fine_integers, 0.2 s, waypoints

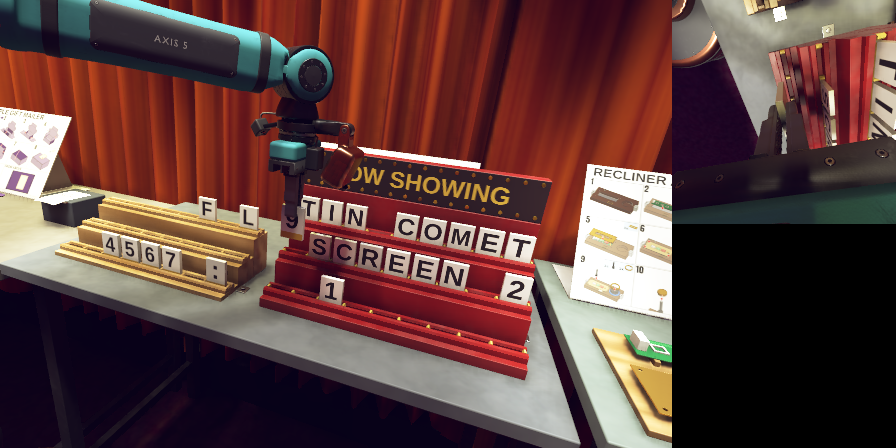R 376 -431 201, 0 1 -100, 98 -20 0, 7. Camera -261 -570 400, 94 9 -32, 12 -99 9
37556,-43058,20139,-24361,-19797,-113,697

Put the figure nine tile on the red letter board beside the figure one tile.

36630,-49593,20291,-24393,-19805,2,0
